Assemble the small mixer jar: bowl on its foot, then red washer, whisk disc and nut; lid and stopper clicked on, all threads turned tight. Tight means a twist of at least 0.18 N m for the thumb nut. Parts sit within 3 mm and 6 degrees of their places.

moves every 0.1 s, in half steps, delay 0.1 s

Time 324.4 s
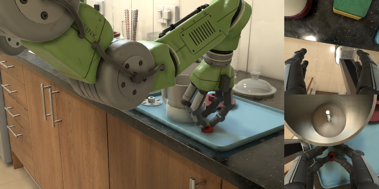C518 R538576443491597524593500536021t519480646i518517645m482516645r482485644e492531374 L455565514500600500568500427126t518574647i518426647m482426647r482574647e423526448

Rt500499501i500502502m500504502r500495503
Rt500504500i500496500m500496500r500502501
Rt500505500i500495500m500495500r500504500
Rt500505500i500494500m500495500r500506500
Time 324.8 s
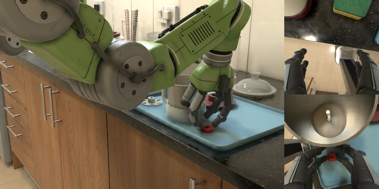C518 R538577443491597524593500536019t519482646i518517647m482517646r482482647e492531374 L455565514500600500568500427126t518574647i518426647m482426647r482574647e423526448

R499500497t500505500i500495500m500495500r500505500
Rt500505500i500495500m500495500r500505500
Rt500505500i500494500m500498500r500506500
Rt500505500i500495500m500500499r500506500
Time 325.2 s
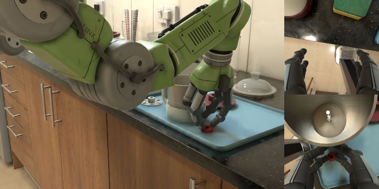C518 R538576443491597524593500536008t519488647i518511647m482515647r482485647e492531374 L454565514500600500568500427126t518574647i518426647m482426647r482574647e423526448

Rt500505500i500494500m500500499r500502499
Rt500505500i500494500
Rt500505500m500499500
Rt500502499i500496498m500495499r500507498
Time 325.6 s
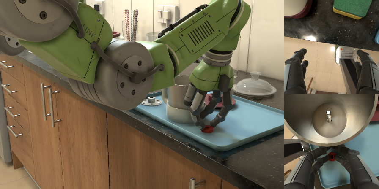C518 R538576443491597524593500536000t519493647i518506648m482516647r482485647e492531374 L455565514500600500568500427126t518574647i518426647m482426647r482574647e423526448

Rt500502498i500495497m500494498r500508498
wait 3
Ri500497498
hold
hold
R501480498e504498505
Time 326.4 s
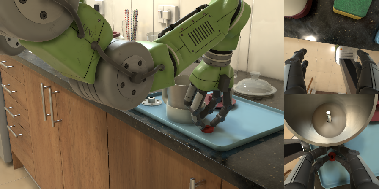C518 R538576443491597524593500536000t519493646i518506646m482516647r482486647e492531374 L454565514500600500568500427126t518574647i518426647m482426647r482574647e423526448

R501454498e508488506
R500418500500498500500e510468510 Le500500500
R496394503500496500500
R490384515500494500500
